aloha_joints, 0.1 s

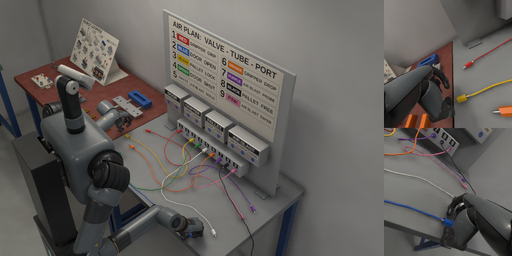R joints -43 17 -12 130 -3 -50 22, 333 -297 2, 0 1 -100, 99 -15 0, 14, tips 17 25 107, 26 67 109, 6 44 74, -13 40 66. L joints -15 15 9 115 5 -68 23, 449 436 48, 1 -1 -100, -89 -46 0, 9, tips 17 -28 107, 26 -64 109, 6 -44 75, -13 -40 67. Torso joints 763. Base. Camera -334 -1164 1485, 47 61 -63, 79 -61 0
[-0.258, 0.267, 0.158, 2.012, 0.080, -1.184, 0.407, 0.09, 0.017, -0.028, 0.107, 0.026, -0.064, 0.109, 0.006, -0.044, 0.075, -0.013, -0.040, 0.067, -0.742, 0.303, -0.208, 2.275, -0.060, -0.880, 0.381, 0.14, 0.017, 0.025, 0.107, 0.026, 0.067, 0.109, 0.006, 0.044, 0.074, -0.013, 0.040, 0.066, 0.763, 0.000, 0.000, 0.000]

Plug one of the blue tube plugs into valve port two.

[-0.257, 0.267, 0.158, 2.012, 0.080, -1.184, 0.408, 0.09, 0.017, -0.028, 0.107, 0.026, -0.064, 0.109, 0.006, -0.044, 0.074, -0.013, -0.040, 0.066, -0.740, 0.298, -0.210, 2.254, -0.065, -0.861, 0.380, 0.15, 0.017, 0.025, 0.107, 0.025, 0.067, 0.109, 0.006, 0.044, 0.075, -0.013, 0.040, 0.066, 0.763, 0.000, 0.000, 0.000]
